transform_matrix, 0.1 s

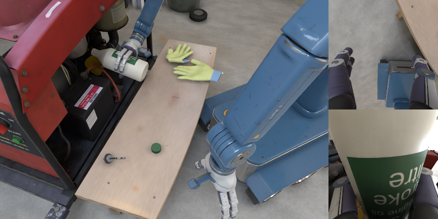R 611 -362 448, 72 61 -33, 13 36 93, 41, tips 0 -30 143, 12 28 144, -12 28 144. L 546 225 492, 0 0 -100, 0 -100 0, 126, tips 0 75 145, 12 -74 147, -12 -74 147. Camera 762 396 1134, -26 -57 -78, -91 42 -1
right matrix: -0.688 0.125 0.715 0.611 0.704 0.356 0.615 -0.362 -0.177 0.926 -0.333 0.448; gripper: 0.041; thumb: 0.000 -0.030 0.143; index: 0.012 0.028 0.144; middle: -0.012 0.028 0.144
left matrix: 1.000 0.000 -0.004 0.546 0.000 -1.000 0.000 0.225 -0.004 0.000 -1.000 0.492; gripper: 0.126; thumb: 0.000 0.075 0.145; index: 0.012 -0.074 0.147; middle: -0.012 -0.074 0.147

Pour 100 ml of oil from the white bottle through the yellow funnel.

right matrix: -0.689 0.128 0.714 0.611 0.703 0.359 0.614 -0.362 -0.177 0.925 -0.337 0.450; gripper: 0.026; thumb: 0.000 -0.002 0.135; index: 0.012 0.010 0.140; middle: -0.012 0.009 0.140
left matrix: 1.000 0.000 -0.001 0.546 0.000 -1.000 0.000 0.225 -0.001 0.000 -1.000 0.492
